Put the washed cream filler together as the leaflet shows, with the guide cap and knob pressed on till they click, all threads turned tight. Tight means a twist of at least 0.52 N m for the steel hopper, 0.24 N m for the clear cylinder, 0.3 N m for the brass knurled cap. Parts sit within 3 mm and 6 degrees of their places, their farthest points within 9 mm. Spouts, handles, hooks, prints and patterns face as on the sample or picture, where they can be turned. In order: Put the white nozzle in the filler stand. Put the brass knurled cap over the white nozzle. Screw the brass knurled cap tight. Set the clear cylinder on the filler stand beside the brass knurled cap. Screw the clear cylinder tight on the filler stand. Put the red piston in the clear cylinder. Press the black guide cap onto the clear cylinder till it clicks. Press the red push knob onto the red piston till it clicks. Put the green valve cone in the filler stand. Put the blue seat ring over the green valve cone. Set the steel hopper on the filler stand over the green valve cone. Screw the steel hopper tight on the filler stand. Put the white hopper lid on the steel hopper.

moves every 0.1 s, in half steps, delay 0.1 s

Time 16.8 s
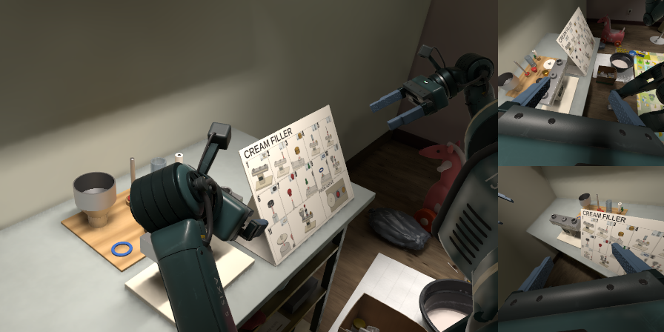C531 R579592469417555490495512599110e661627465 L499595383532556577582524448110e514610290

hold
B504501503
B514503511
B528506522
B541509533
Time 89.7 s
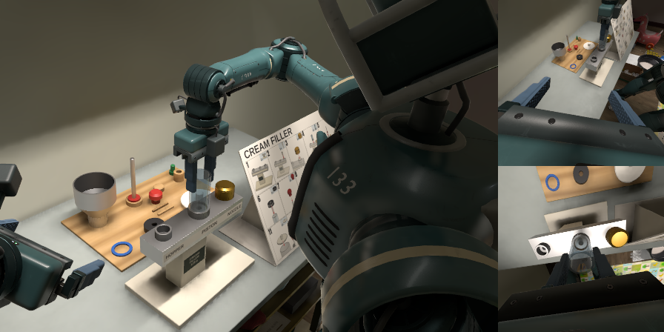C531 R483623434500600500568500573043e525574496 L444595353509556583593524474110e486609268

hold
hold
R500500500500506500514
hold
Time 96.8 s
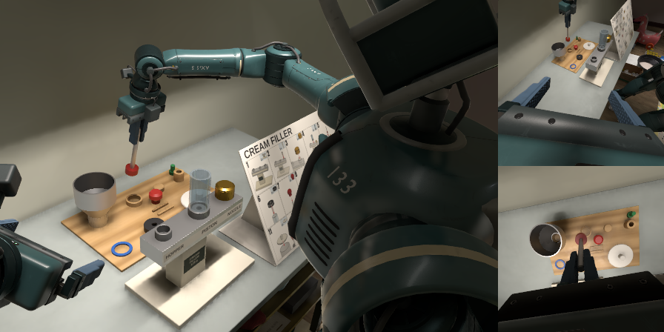C531 R440626484475596512554504584011e529576497 L444595353509556583593524474110e486609268

R547428431510474517500
R551430429510474511500
R554432428506474504500e521480503
R558434426502474495500e509474500
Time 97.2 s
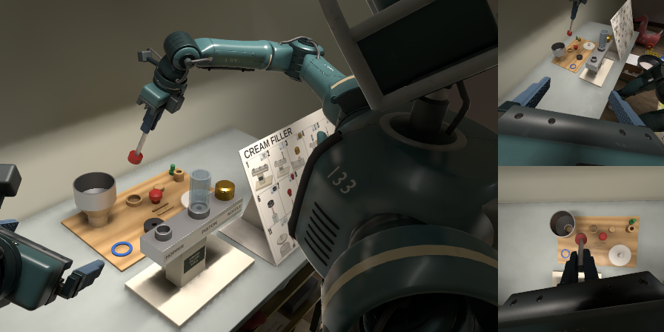C531 R451611470461591514538502593011e537572499 L444595353509556583593524474110e486609268

R559436423500474487500e492478497
R561438422500474480500e473476491
R561440424496474473500e462468485
R562440426494476469500
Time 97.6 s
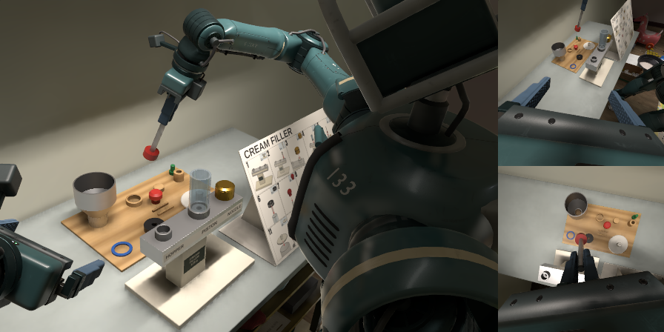C531 R464598455469595508520499598011e534567498 L444595353509556583593524474110e486609268

R563444428496478469500
R561450429496480469500
R554462437495482471500
R544478448496486478500e471472481
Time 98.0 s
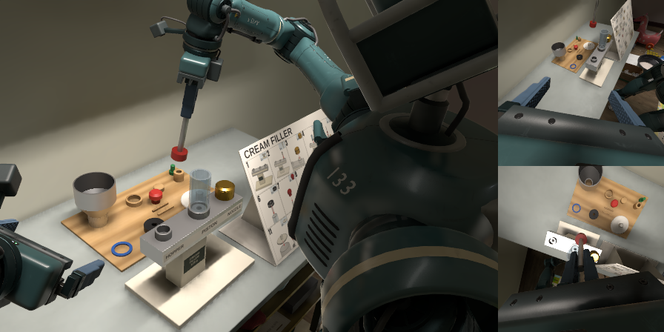C531 R478587440489599502505499600011e525560494 L444595353509556583593524474110e486609268

R529500464497492484500e486480489
R517514481498494490500e496492495
R506512493e500498500
R501504497e500500500
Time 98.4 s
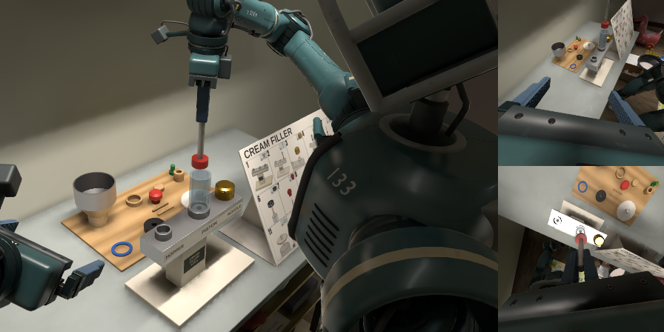C531 R483587434499600500499500600011e523558493 L444595353509556583593524474110e486609268

Re500500500
hold
hold
hold
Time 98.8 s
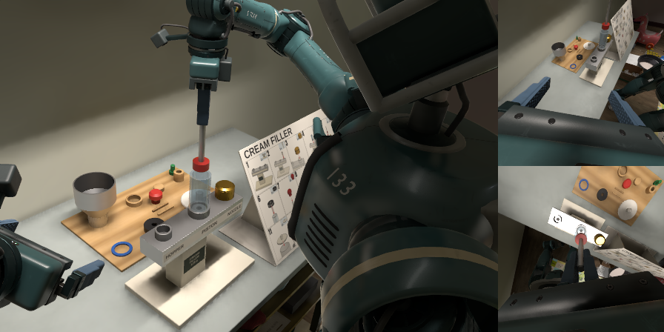C531 R483587434499600500499500600011e523558493 L444595353509556583593524474110e486609268

R500500500
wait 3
R500510500500502500500
R500520500
R500524500
R500526500
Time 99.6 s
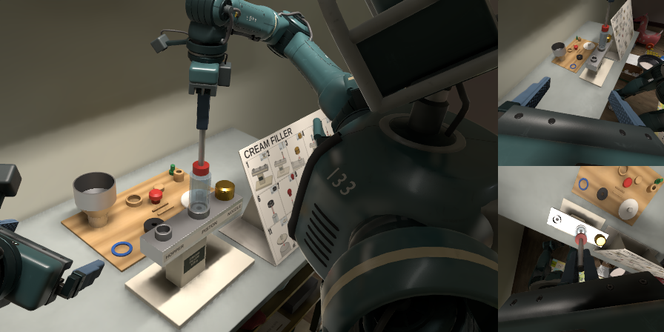C531 R483591434499600500499500600011e524559493 L444595353509556583593524474110e486609268

R500536500
R500550500
R500560500
R501566502
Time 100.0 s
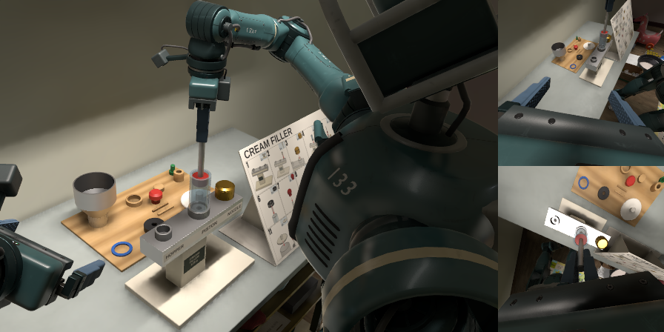C531 R483599434499600500500500600011e524563494 L444595353509556583593524474110e486609268

R501566502
R500564500
R500554500e504512503
R501540502
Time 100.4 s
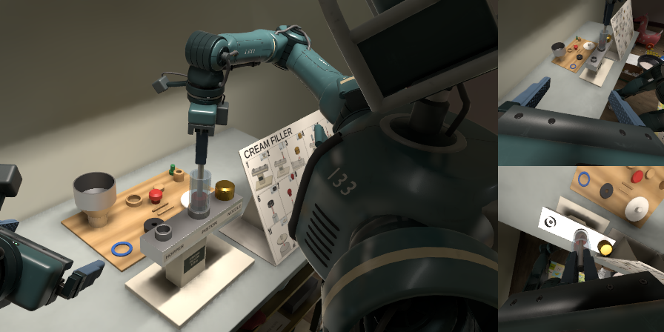C531 R483611434499600500500500600011e525567495 L444595353509556583593524474110e486609268

R501524502
hold
hold
R500508500
R500502500502500499514
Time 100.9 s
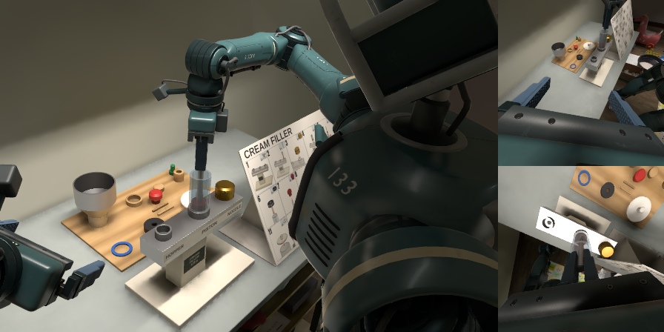C531 R483612434499600500500500600011e526567495 L444595353509556583593524474110e486609268

R501500502
R501500502
hold
R500496500
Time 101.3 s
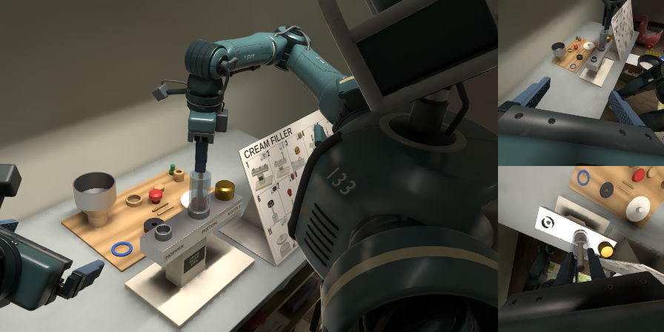C531 R483612434499600500500500600025e526567495 L444595353509556583593524474110e486609268

R500484500
R499466498
R499450498
R498442501
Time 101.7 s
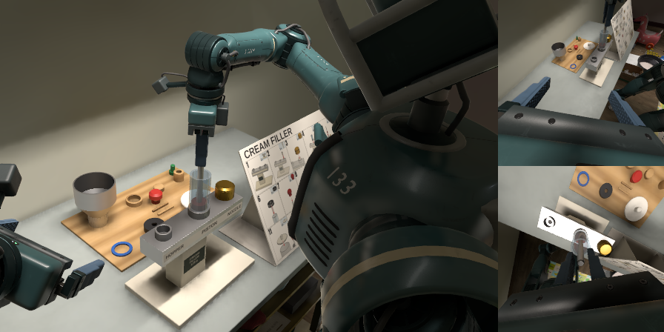C531 R483606434499600500500500600025e525565495 L444595353509556583593524474110e486609268

R494450507499500503500
R485468514500502504500
R472496529502506508500
R458522542502508514540
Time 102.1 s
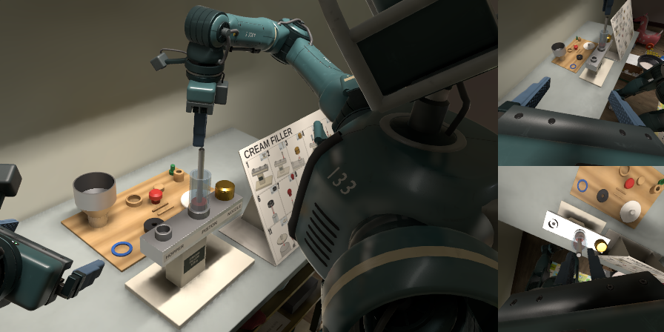C531 R480599437496600500501500600025e526563495 L444595353509556583593524474110e486609268

R446548554503512521540
R439564562505516524540
R438574565506518526535
R439578562503518525500
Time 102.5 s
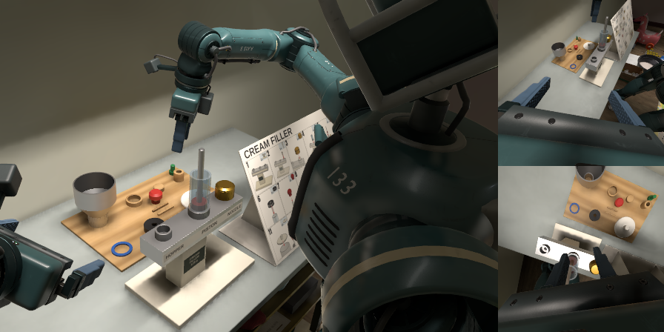C531 R468611449480598504513498599055e532570498 L444595353509556583593524474110e486609268

R443584558502518519500
R451590554502520513500e508520503
R458598547499520507500e496518500
R463600540497520499500
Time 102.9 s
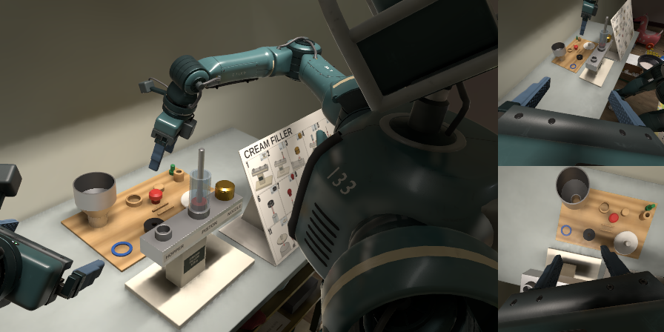C531 R457630460472596508527500596072e534574499 L444595353509556583593524474110e486609268

R473606533493520490500
R481610525492520484500
R489614519491518480500
R494612512491518476500
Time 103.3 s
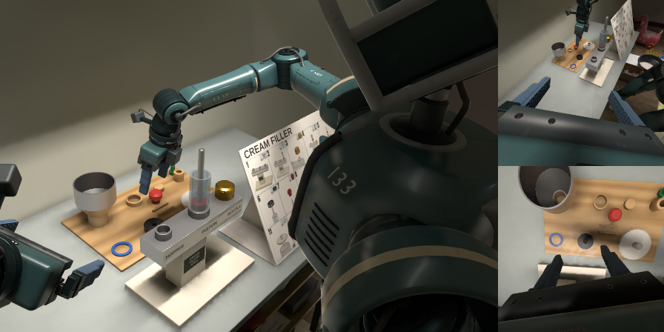C531 R452653466484598506540501591072e526581496 L444595353509556583593524474110e486609268

R499602507492516477500e450530475
R502588504491512482500
R501564502494508487500
R503542501497504493500
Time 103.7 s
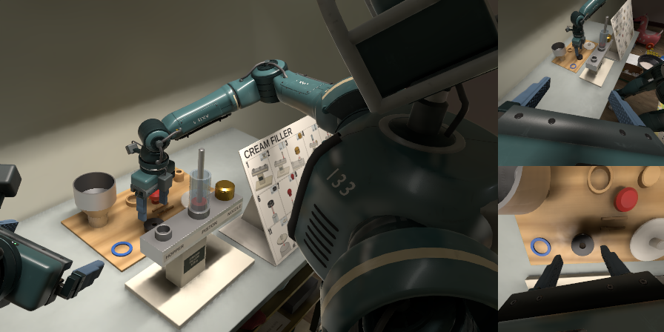C531 R452672467498600501549500587072e517587491 L444595353509556583593524474110e485609268

R500520500
hold
R500500500500500500500
hold
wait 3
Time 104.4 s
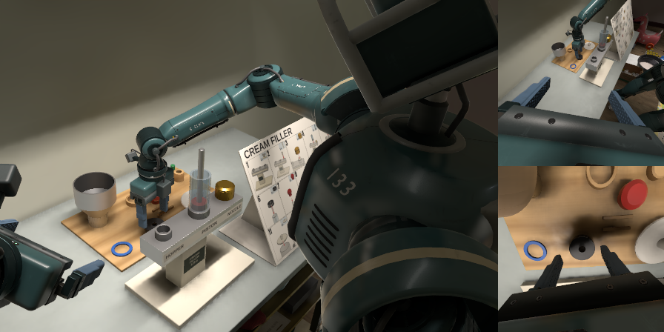C531 R452675467500600500550500587072e516589490 L444595353509556583593524474110e485609268

R501510502
R502522504
R501532502
R501536502
R501530502
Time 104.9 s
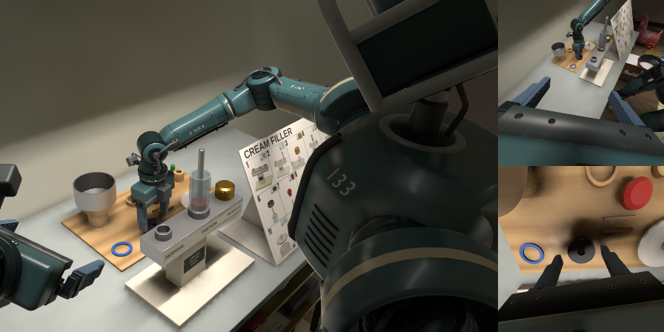C531 R452679468500600500550500587072e515591489 L444595353509556583593524474110e485609268

R502522499
R500512500
hold
R500500500
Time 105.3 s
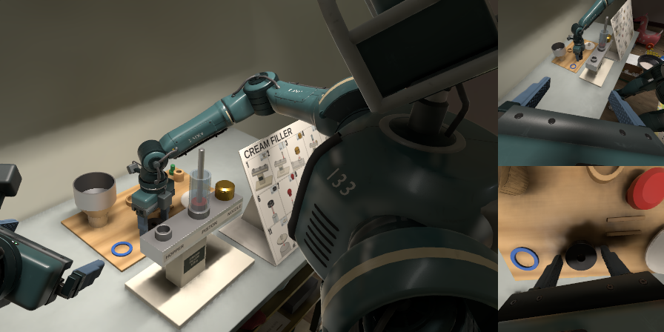C531 R452684468500600500550500587072e515593488 L444595353509556583593524474110e485609268

R500498500500500500493
R500498500
R500500500500500500493
R500500500500500500493
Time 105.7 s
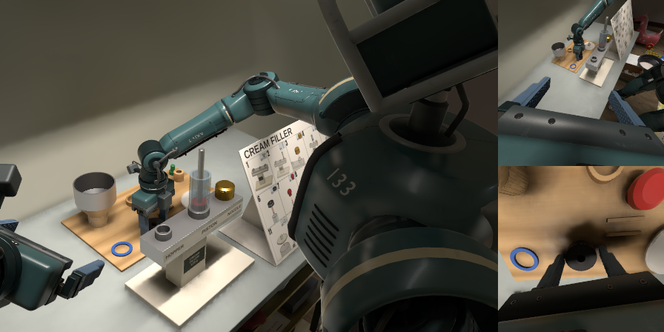C531 R452684468500600500550500587064e515593488 L444595353509556583593524474110e485609268

hold
R500500500500500500493
hold
R500500500500500500493
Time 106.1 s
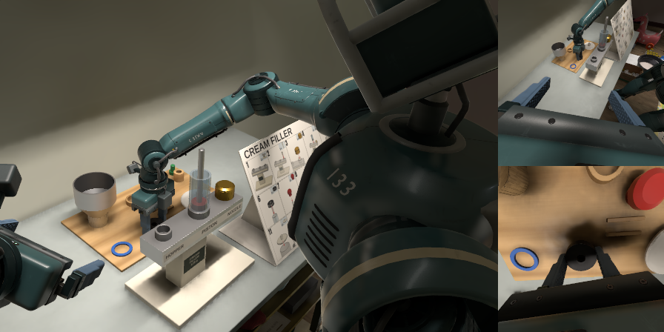C531 R452684468500600500550500587053e515593488 L444595353509556583593524474110e485609268

hold
R500500500500500500493
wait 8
R500486500
R500468500
